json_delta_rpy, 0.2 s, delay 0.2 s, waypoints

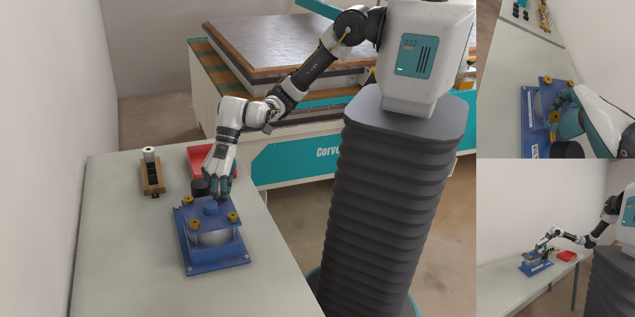R 443 -350 138, -1 -1 -100, 98 18 -1, 16, tips 17 31 124, 24 61 124, 5 63 124, -10 40 59, -21 40 54. Base. Camera 1114 103 754, -72 -44 -53, -52 86 -1

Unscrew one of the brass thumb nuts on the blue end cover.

{"arm": {"position": {"x": 1.1, "y": -2.6, "z": 0.9}, "rotation": {"roll": 0.5, "pitch": -0.1, "yaw": 45.4}, "grip": 0.02, "thumb": {"thumb_x": -1.1, "thumb_y": 31.2, "thumb_z": -13.0}, "index": {"index_x": -2.4, "index_y": -12.1, "index_z": -4.4}, "middle": {"middle_x": 0.0, "middle_y": -13.6, "middle_z": -6.3}, "ring": {"ring_x": 0.0, "ring_y": 1.0, "ring_z": -2.1}, "little": {"little_x": -0.1, "little_y": 1.5, "little_z": -2.6}}, "base": {"forward": -0.4, "left": 0.6, "turn_left": 0.0}}
